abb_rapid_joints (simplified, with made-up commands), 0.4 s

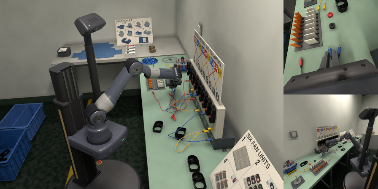R joints -61 54 54 44 63 -87, 243 626 47, -44 49 -75, 75 66 -1, 11. Torso joints 355. Base. Camera 1049 -874 956, -51 70 -49, 83 56 -6
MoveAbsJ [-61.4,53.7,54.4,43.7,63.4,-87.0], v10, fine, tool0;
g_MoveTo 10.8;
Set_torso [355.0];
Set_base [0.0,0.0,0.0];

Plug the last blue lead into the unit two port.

MoveAbsJ [-64.0,44.0,65.8,38.8,44.6,-64.2], v150, fine, tool0;
g_MoveTo 0.4;
Set_base [0.2,0.1,0.0];
